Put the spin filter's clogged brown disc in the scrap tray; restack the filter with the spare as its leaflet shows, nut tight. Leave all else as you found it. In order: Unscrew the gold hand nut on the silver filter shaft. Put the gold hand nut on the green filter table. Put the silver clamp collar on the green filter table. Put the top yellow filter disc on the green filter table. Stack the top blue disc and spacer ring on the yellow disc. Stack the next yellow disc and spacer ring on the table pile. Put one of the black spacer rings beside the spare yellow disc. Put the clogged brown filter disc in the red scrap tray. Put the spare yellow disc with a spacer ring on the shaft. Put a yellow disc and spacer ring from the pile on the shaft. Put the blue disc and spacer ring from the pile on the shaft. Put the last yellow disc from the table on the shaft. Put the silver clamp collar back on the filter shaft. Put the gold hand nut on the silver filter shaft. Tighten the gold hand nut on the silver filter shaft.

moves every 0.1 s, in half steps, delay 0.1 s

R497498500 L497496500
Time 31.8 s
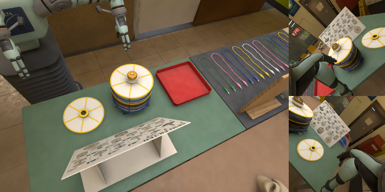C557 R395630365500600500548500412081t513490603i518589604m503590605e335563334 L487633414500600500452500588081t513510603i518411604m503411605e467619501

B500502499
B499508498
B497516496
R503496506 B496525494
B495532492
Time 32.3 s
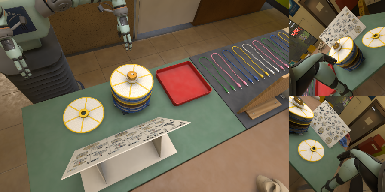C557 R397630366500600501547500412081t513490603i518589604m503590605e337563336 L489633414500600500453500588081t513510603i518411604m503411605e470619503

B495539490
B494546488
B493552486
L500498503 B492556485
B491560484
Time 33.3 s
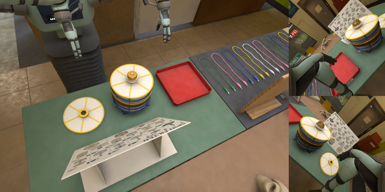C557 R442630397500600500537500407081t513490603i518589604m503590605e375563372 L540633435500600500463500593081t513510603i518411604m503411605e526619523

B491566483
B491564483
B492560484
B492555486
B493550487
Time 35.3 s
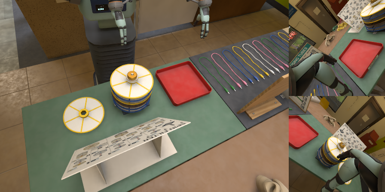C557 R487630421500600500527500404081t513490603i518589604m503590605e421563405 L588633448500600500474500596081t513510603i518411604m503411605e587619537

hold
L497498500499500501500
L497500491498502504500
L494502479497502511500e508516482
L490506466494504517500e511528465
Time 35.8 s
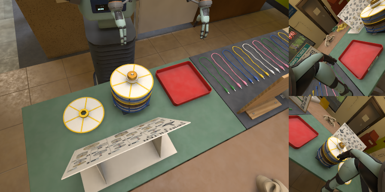C557 R486630421500600500527500404081t513490603i518589604m503590605e421563405 L587634447498600500474500597081t513510603i518411604m503411605e588619537

L486510453492506521500e513530455
L481510439492508524500e515534442
L473506427492512527500e515534428
L464502418491514528500e514530418
L456498409491516528500e513524411
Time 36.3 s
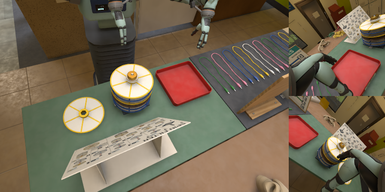C557 R487630421500600500527500404081t513490603i518589604m503590605e421563405 L581637429474596495483500598081t513510603i518411604m503411605e591626522

L449492405494516525500e510516403
L446486405495516521500e507504400
L443480410497516517500e503494404
L443476419497516514500e499486408
L447472429498514510500e495480419
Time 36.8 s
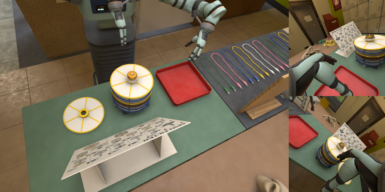C557 R486630421500600500527500404081t513490603i518589604m503590605e421563405 L568635406455589499497500600081t513510603i518411604m503411605e594628496

L454474442500510506500e494476432
L462476454498508504500e493476446
L470480465499506501500e494480459
L479484478e495488472
L489490491e496496484
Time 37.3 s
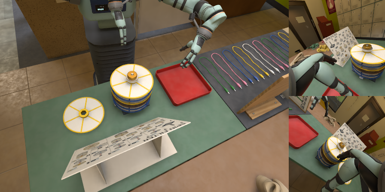C557 R486630421500600500527500404081t513490603i518589604m503590605e421563405 L556629391450587504507499600081t513510603i518411604m503411605e592621479

Le499500496
L497496503
hold
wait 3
L494494503
hold
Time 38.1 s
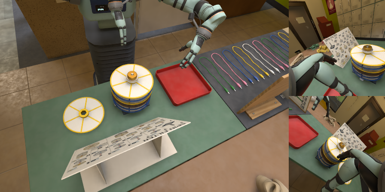C557 R486630421500600500527500404081t513490603i518589604m503590605e421563405 L555628389450587504507500600081t513510603i518411604m503411605e592620477

L497496503500502500500
hold
hold
hold
R497498503
R498502507504504499500
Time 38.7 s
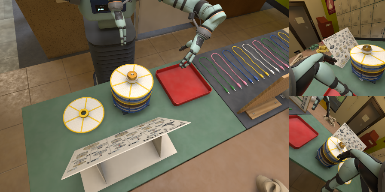C557 R486630421500600500527500404081t513490603i518589604m503590605e421563405 L555628389450587504508500600081t513510603i518411604m503411605e592620477

R500508511513508496500e500504497
R501512516521512496500e499502499
R502516523527518497500e503506497
R503520530533524494500e504510496
R506522538541530491500e502514493
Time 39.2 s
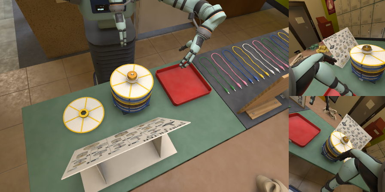C557 R487633425503599515517514402081t513490603i518589604m503590605e421564404 L555628390450587504508500600081t513510603i518411604m503411605e592620477

R510522546550538492500e500514492
R514518550555548492500e504516493
R521510554562558493500e503516492
R531502556568568494500e503518492
R541492555574576497500e503518492
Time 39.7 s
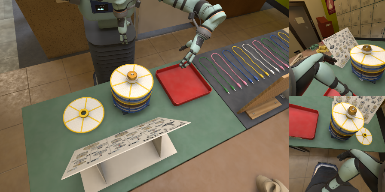C557 R493639439526580554482558421081t513490603i518589604m503590605e422567403 L555628389450587504508500600081t513510603i518411604m503411605e592619477

R551482548581586501500e503524489
R563472535583598507500e503524489
R572466515587606511500e503526489
R579462494591612516500e500524489
R585460467597616521500e500528489
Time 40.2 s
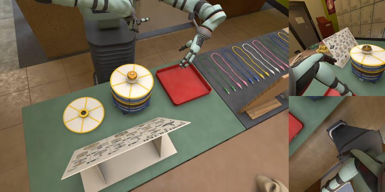C557 R514631449582534546450581529081t513490603i518589604m503590605e424572401 L555628389450587504508500600081t513510603i518411604m503411605e592619477

R587464440603620524500e503532489
R583466413605624522500e502530487
R577464389607626518500e498526489
R562466370607626509500
R544464357603624502500
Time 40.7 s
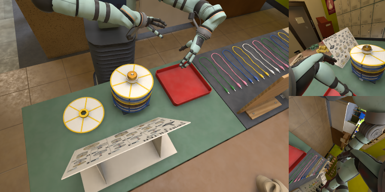C557 R537622423585544472531500595081t513490603i518589604m503590605e425577399 L555628390450587504508500600081t513510603i518411604m503411605e592619477

R520464355594620494500e500526492
R496468364584612490500e495532489
R473478377574604491500e496530490
R457488395567598492500e499524493
R443498413561590495500e500520494
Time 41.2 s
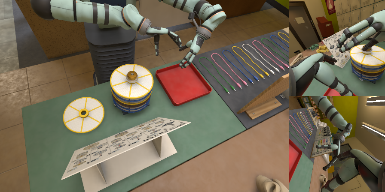C557 R537617388546574452587450507081t513490603i518589604m503590605e424583397 L555628389450587504508500600081t513510603i518411604m503411605e592619477

R434506430555584497500e499516496
R431510450551576502500e500512497
R430510464545568504500e500512497
R431510477537560507500e503512497
R437508485531552509500e504510499
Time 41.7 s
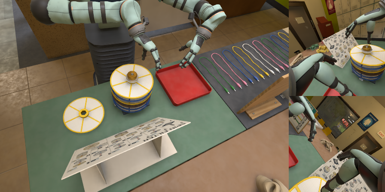C557 R517621370516596476553472420081t513490603i518589604m503590605e423587395 L555628390450587504508500600081t513510603i518411604m503411605e592620477

R444506493528544509500e504510499
R451504497522536509500e504508499
R459500500517530509500e506506500
R466498502514522509500e506506500
R472498502510516507500e503504500
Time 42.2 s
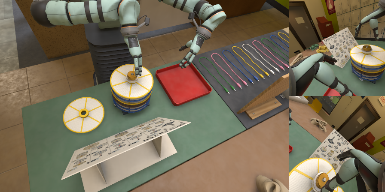C557 R504623370503600496522495402081t513490603i518589604m503590605e422589395 L555628389450587504508500600081t513510603i518411604m503411605e592620477

R480496502507510504500e504508499
R489494502503506503500
hold
R496496501500500500500
hold
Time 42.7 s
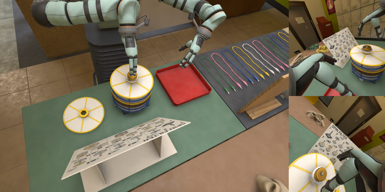C557 R501623370500600500515500401081t513490603i518589604m503590605e422590395 L555628389450587504508500600081t513510603i518411604m503411605e592620477

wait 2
R499498501
R500508503t500505501i500495501m500494500
R498526504t500511501i500489501m500489500
R498544504t500511501i500488501m500488500
R500558506t500512500i500489500m500488500
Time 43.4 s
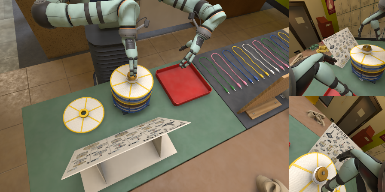C557 R501625370500600500515500401081t513492604i518586605m503587605e422591394 L555628390450587504508500600081t513510603i518411604m503411605e592620477

R500556503t500503500i500499500m500499500
R500546503t500510500i500495500m500497500
R498528504t500503500i500497500m500497500
R497510503t500507500i500496500m500496500
Rt500499500i500499500m500498500
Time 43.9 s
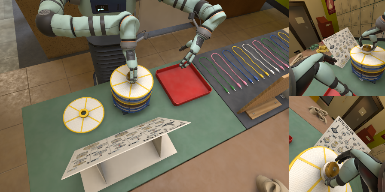C557 R501640370500600500515500401054t513508605i518573606m504575605e422599393 L555628389450587504508500600081t513510603i518411604m503411605e592620477

R496498501m500499500
hold
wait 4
R497496503
R496494504
hold
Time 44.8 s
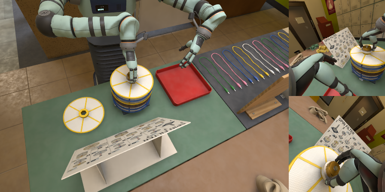C557 R501640371500600500515500401053t513507605i518572606m504572605e422599393 L555628389450587504508500600081t513510603i518411604m503411605e592620477

R496494501
hold
hold
Rt500501500i500499500m500498500
Rt500506500i500494500m500493500
Rt500511500i500489500m500488500
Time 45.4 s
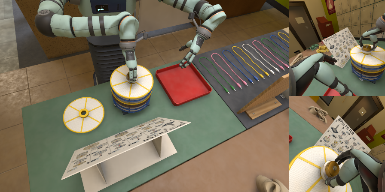C557 R501640371500600500515500401051t513507605i518571606m504571605e422599393 L555628389450587504508500600081t513510603i518411604m503411605e592620477

Rt500511500i500489500m500488500
Rt500511500i500492500m500493500
Rt501507499i500494499m500498499
Rt502524494i499484496m500493497
Rt504538485i499474491m500487495
Rt505542482i499471490m500486495
R497496503500492500500t506543480i499469488m501483494
R497496503500456500500
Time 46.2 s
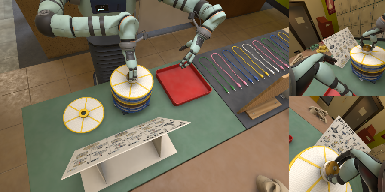C557 R501640371500600500515500401035t512516605i518564606m503562605e422599393 L555628389450587504508500600081t513510603i518411604m503411605e592620477

R497498503500420500500
R500498503501402499500i499468488
R503496506501396499500t499541481m501486495
R504496507501396499500
R503498509500396497500t498539483i496469489
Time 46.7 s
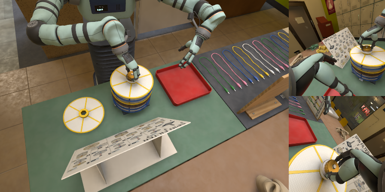C557 R500640370499600500575501434032t518517605i521564606m503560605e410610392 L554628389450587505508499600081t513510603i518411604m503411605e592620477

R500498508500396497500t504537484i494472490m501486495
R497496506500398500500t508535486i492474491
R497496506500398500500t512533488i491477492
R496496504501404499500t511532488m501486496
R496496504501440499500t510533488
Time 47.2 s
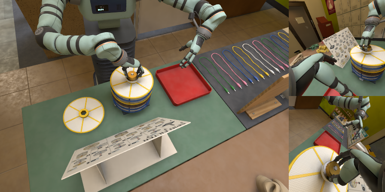C557 R501640370500600500596500527033t508516604i520562606m502562605e417615393 L555628390450587504508500600081t513510603i518411604m503411605e592620478

hold
Rt506535487
Rt506537486i499473491
R496496504500500500500
hold
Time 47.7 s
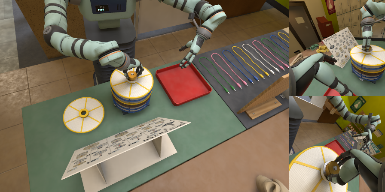C557 R501640370501600501586499551034t512516604i519563606m502561605e423614394 L555628389450587504508500600081t513510603i518411604m503411605e592619477

Rt507537485i497472490m502486495
hold
Rt506533488i496476492m501488496
Rt503515497i497490498m500495499
Rt500499500i500501500m499500500
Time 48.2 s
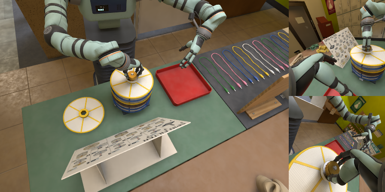C557 R501640370501600501586499551034t512516604i521563606m503561605e423614394 L555628389450587504508500600081t513510603i518411604m503411605e592619477

Rm500501500
Rt501499500i501502500m500502500
Rt501499500i501502500m500502500
Rt501496500i500504500m500504500
Rt501491499i499508499m501510499
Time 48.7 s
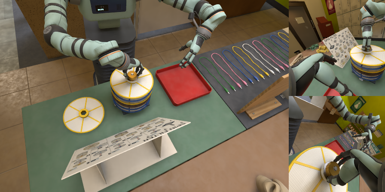C557 R501639371501600501586499551040t511513604i521565606m502564606e423614394 L555628390450587504508500600081t513510603i518411604m503411605e592620477

Rt501493500i498507500
Rt501496500i498503500m501504500
R499496501t501500500i498500500
R523496501m500499500
R552496500499500501500t500501500
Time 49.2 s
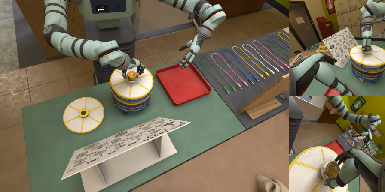C557 R501639370501600501586499551055t512505604i519572606m503573605e423614394 L555628389450587504508500600081t513510603i518411604m503411605e592620477

R556498516
R547496538t500506501
R518496560t505509501
R481496573t511509501
R448496544t516505502
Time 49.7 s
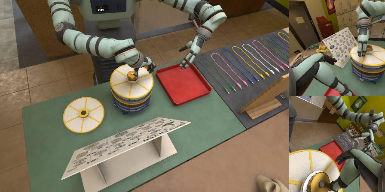C557 R513639376499600500586500552053t500506603i518572605m503572605e433612396 L556628389450586505508499600081t513510603i518411604m503411605e592620477

R431496494t511499501
R455498460t501497500
R492500447
R524498455t496497500
R543496473
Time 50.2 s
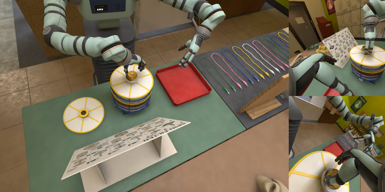C557 R503639374500600501586500551052t519507605i518572605m503572605e424614394 L554628389450587504508500600081t513510603i518411604m503411605e592620477

R548496504t492506500
R541496535t494511500
R517494559t501513500
R482494572t508512501
R451494544t513506501
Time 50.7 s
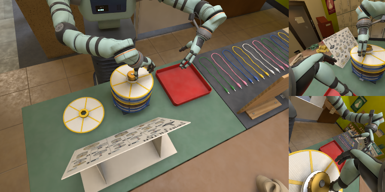C557 R513639375499600501586500552052t500507603i518572605m503572605e433612396 L555628389450586505508499600081t513510603i518411604m503411605e592620477

R432496495t510499501
R455498460t506497501
R490500446t502494501
R524500455t498494500
R543498473t493497500
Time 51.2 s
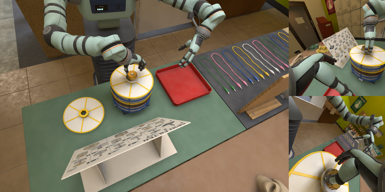C557 R503638376500600500586500551048t519511604i518572605m503572605e424614394 L554627390450587504508500600081t513510603i518411604m503411605e592620477

R549496503
R546494537t491510500
R519494561t498513500
R483494576t507513501
R450494547t513507502e436520481
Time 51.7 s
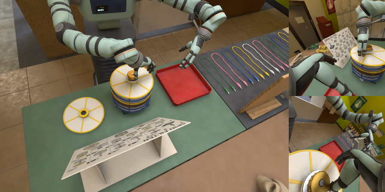C557 R513639375499600501586500552054t500506603i518572605m503572605e433612396 L555628389450586505508499600081t513510603i518411604m503411605e592620477

R432496495t510500501
R453500459t505497500
R490500446t502494500
R524498455t498494500
R545496472t493497500
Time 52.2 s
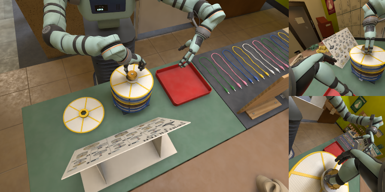C557 R503638374500600501586499551050t520509604i518572605m503572605e424614394 L554628390450587504508500600081t513510603i518411604m503411605e592620477

R549496503t492504500
R544496538t492509500
R518494563t499511500
R485492575t507510501
R451496544t513505502
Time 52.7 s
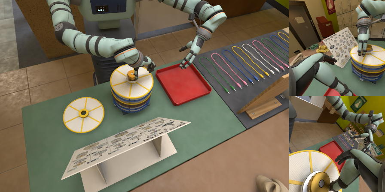C557 R513638376500600501586500552053t500507603i518572605m503572605e433611396 L556628389450586505508499600081t513510603i518411604m503411605e592620477

R431498494t511499501
R446498454t505496501
R472500438t502494500
R491500456t498493500
R498496486t497497500
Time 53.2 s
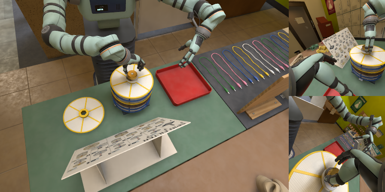C557 R501638373500600501586499551050t516510605i518572605m503572605e422614394 L554628389450587504508500600081t513510603i518411604m503411605e592620477

hold
Rt498500500
hold
hold
hold
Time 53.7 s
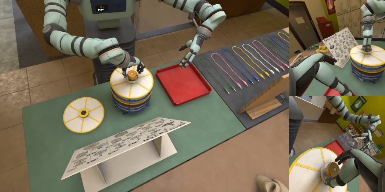C557 R501638371500600500586500551053t513507605i518572605m503572605e423613394 L555628390450587504508500600081t513510603i518411604m503411605e592620477

hold
R531498498
R558500498
R556498519
R543496542t501507500
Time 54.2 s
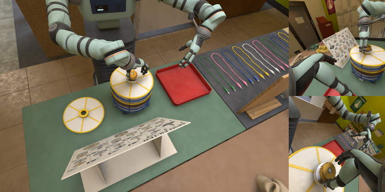C557 R507639370500600501586500551059t512501604i518572605m503572605e431611396 L555628389450587504508500600081t513510603i518411604m503411605e592620477

R511494564t507510501
R475494570t512510501
R442496532t516503502 L491492505
R434498485t507498501
R462500456t500497500
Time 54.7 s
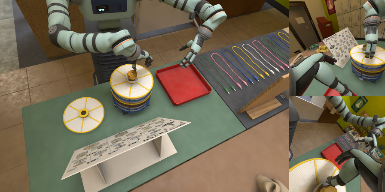C557 R508638381500600499586501551048t513511604i518572605m503572605e425615394 L555628390450587504508500600081t513510603i518411604m503411605e592620477

R497498448t497496500
R528496460
R546496479t492501500
R548496510t492507500
R540494539t495512500
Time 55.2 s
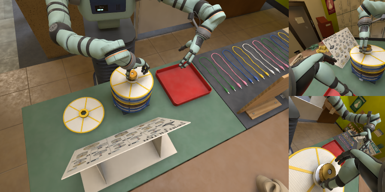C557 R507638370500600501586500551062t514498604i518572605m503572605e431611396 L554628389450587505508499600081t513510603i518411604m503411605e592620477

R511494564t503513500
R475494570t509511501e444522484
R444496534t513504501
R435496487t508499501
R462498456t503496501
